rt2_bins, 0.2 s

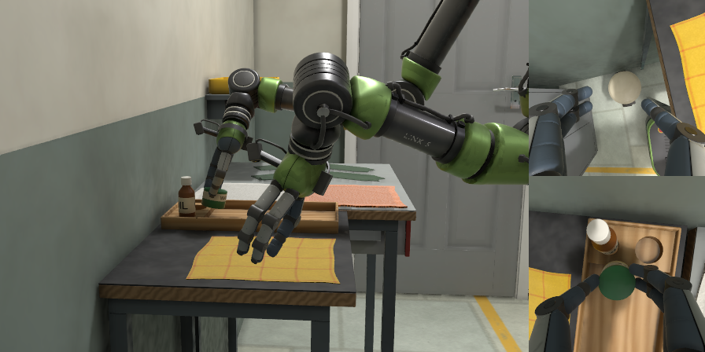R 645 -171 881, 33 10 -94, 26 -97 -1, 41, tips 0 -31 144, 12 25 146, -12 30 147. L 453 299 899, 42 16 -89, -20 -94 -27, 68, tips 0 43 145, 12 -42 146, -12 -42 146. Base. Camera 316 1102 1154, 16 -97 -19, -99 -17 -1

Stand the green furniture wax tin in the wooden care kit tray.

0 151 107 126 128 128 128 200 128 128 128 128 128 128 128 128 128 128 128 128 128 128 128 117 128 128 128 128 128 128 128 128 128 128 128 128
